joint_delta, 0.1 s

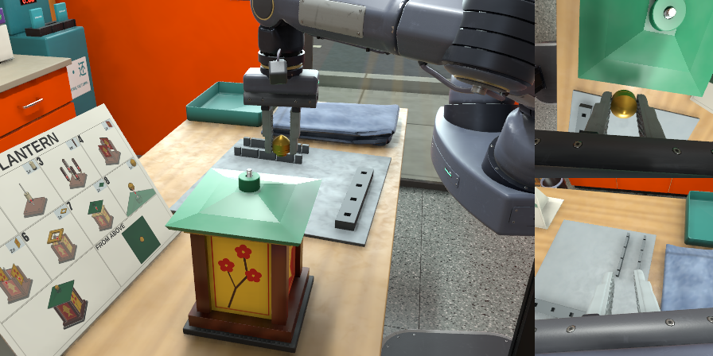R joints -20 -30 -18 139 133 -30 23, 351 -279 348, 71 2 -71, 3 -100 0, 24. L joints 40 54 76 89 112 -92 125, 504 227 257, 0 -1 -100, 99 -11 0, 29. Torso joints 589. Base. Camera 480 995 582, 5 -89 -45, -100 -6 -1

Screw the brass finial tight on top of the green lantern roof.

L508485494444508482523490 B500500500
